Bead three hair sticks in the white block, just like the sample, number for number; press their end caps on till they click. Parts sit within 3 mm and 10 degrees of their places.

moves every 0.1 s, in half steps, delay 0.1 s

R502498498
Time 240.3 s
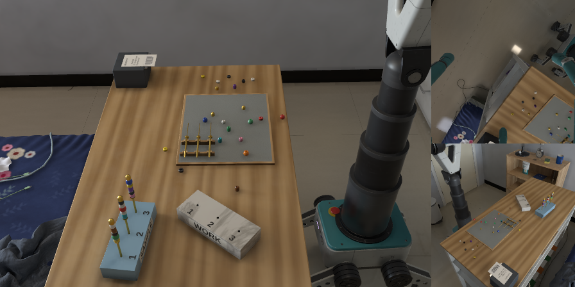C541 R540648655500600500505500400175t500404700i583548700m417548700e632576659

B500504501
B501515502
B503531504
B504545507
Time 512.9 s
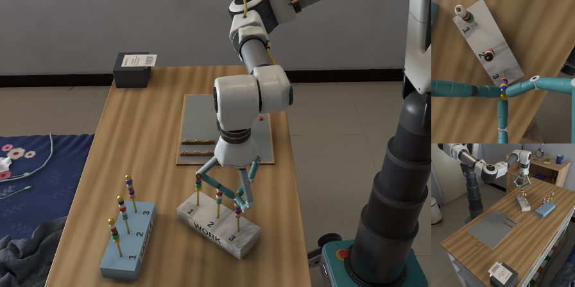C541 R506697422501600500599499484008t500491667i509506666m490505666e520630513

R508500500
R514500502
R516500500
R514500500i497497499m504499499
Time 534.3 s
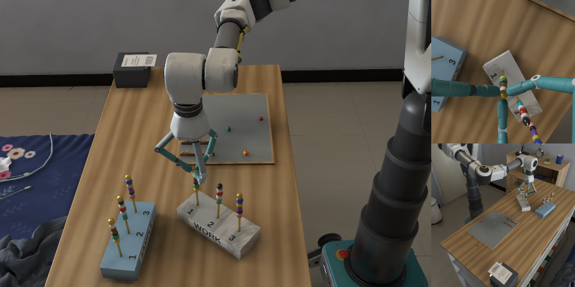C541 R483697443501600500599499484013t500488668i511507668m488507667e519626528

Rm496502500
hold
Rt500499500
hold
R504496500
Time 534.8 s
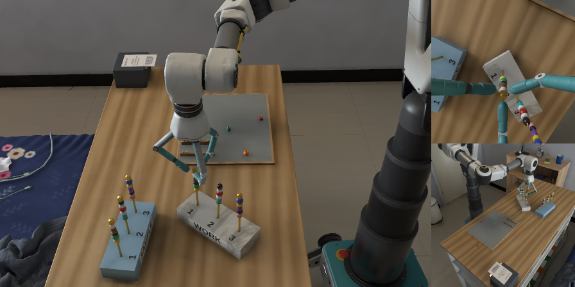C541 R483697443501600500599499484023t500482668i515510668m484509667e519626528

hold
hold
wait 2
R502502496
R500506496
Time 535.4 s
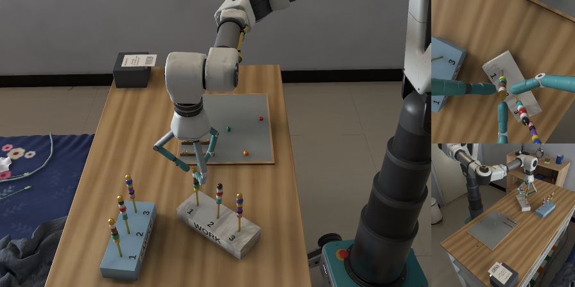C541 R483697443501600500599499484023t500482668i515510668m484509667e519626528

hold
hold
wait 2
Rt500505500i496497500m504498501
hold
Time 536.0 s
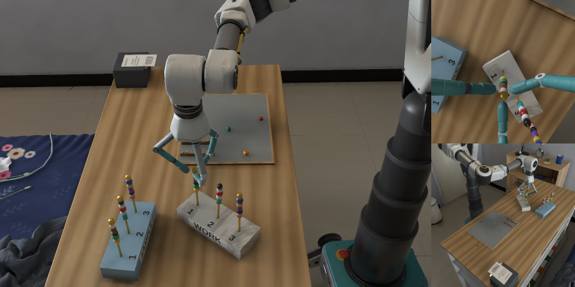C541 R483698443501600500599499484023t500482668i515510668m484509667e519627528

Rt500505500i496497500m504498500
Rt500505500i495497500m505497500
Rt500505500m505497500
Rt500505500i495497500
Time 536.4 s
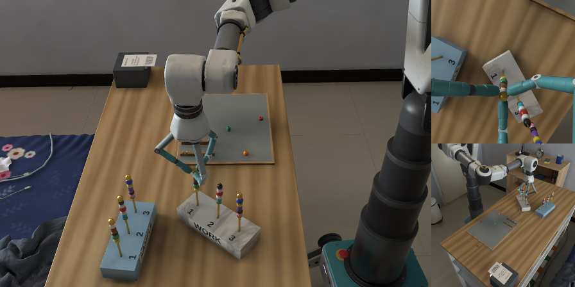C541 R483698443501600500599499484010t500489668i510506668m490506668e519627528

Rt500501498i498499498m502499498
Rt500503497i495497496m504498496
R502500498
R502500498i496498497
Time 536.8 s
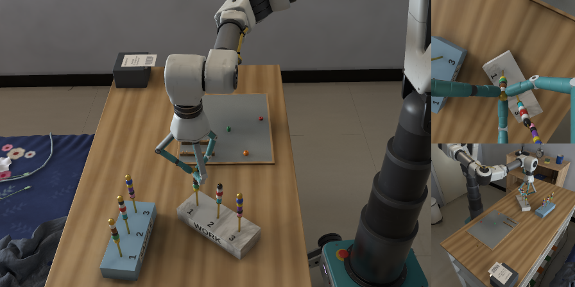C541 R483698443501600500599499484008t500490667i509505667m491506667e519627528

R500500498i497498498
R496500498
R490498498
R488498498
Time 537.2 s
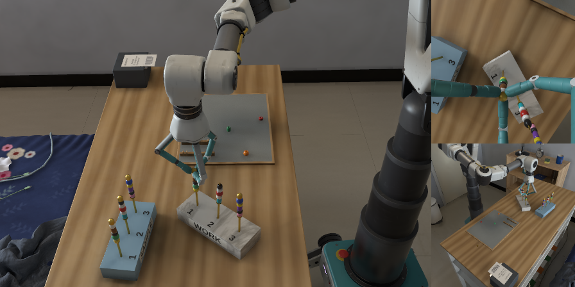C541 R482698443501600500599499484007t500490667i509505667m491506667e519627527

hold
R502498498
R512498498
R516498500
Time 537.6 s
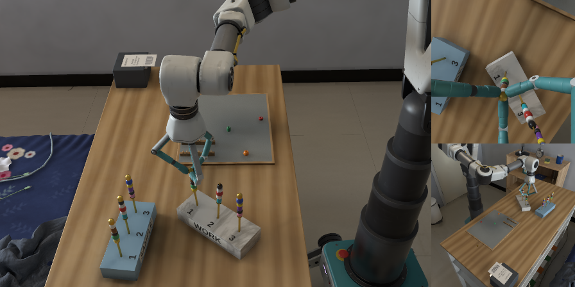C541 R481698443501600500599499484007t500490667i509505667m491506667e519627527

R514498500
R510498500
hold
hold
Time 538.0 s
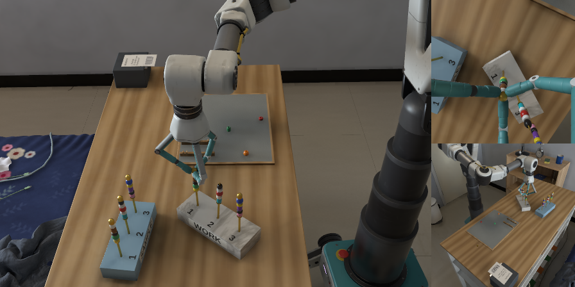C541 R483698443500600500599500484007t500490667i509505667m491506667e519627528

hold
hold
R504500498
Rm503497499
R504500500
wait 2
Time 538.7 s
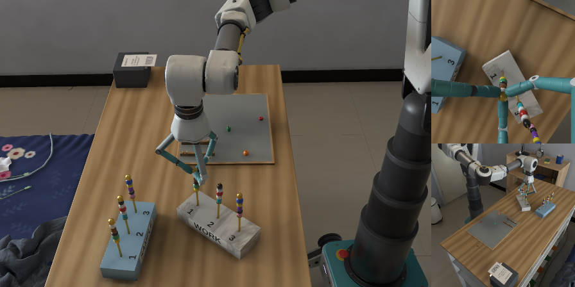C541 R483698443500600500599500484007t500490667i509505667m490505667e519627528

hold
Rt500502499i498498499m503498499
Rt500501500i499499500m501499500
Rt500499500i501500500m499500500
Rt500499500i501501500m499501500
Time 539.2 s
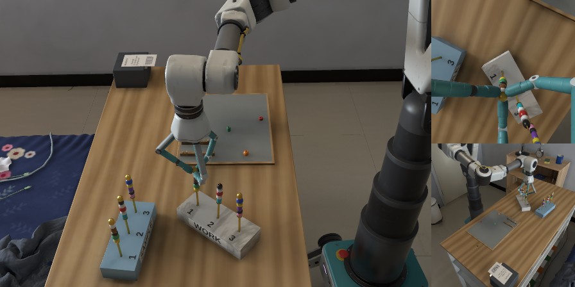C541 R483698443501600500599499484010t500489667i510505667m489506667e519627528

Rt500498500i502501500m498501500
Rt500497500i502502500m498501500
Rt500494500i505503500m495503500
Rt500494500i505503500
hold
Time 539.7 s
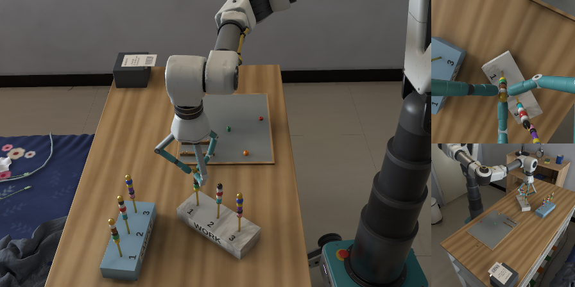C541 R483699443501600500599499484021t500483667i514508667m485508667e519627528

hold
R504496498
R504492498
R502486498
hold
